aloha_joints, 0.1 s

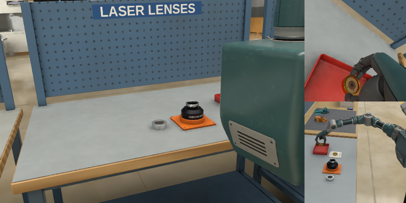R joints 101 61 -114 65 81 -46 33, 659 -490 72, 0 -1 -100, 93 -36 0, 37, tips 15 21 124, 24 73 126, 6 73 125, -10 43 56, -22 42 51. Torso joints 654. Base. Camera -269 458 432, 84 -44 -31, -48 -88 -4
[1.758, 1.064, -1.998, 1.143, 1.414, -0.798, 0.573, 0.39, 0.015, 0.021, 0.124, 0.024, 0.073, 0.126, 0.006, 0.073, 0.125, -0.010, 0.043, 0.056, -0.022, 0.042, 0.051, 0.654, 0.000, 0.000, 0.000]

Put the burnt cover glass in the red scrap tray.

[1.759, 1.072, -2.014, 1.160, 1.406, -0.784, 0.589, 0.24, 0.016, 0.032, 0.122, 0.023, 0.067, 0.125, 0.006, 0.069, 0.124, -0.010, 0.043, 0.055, -0.021, 0.041, 0.052, 0.653, 0.000, 0.000, 0.000]
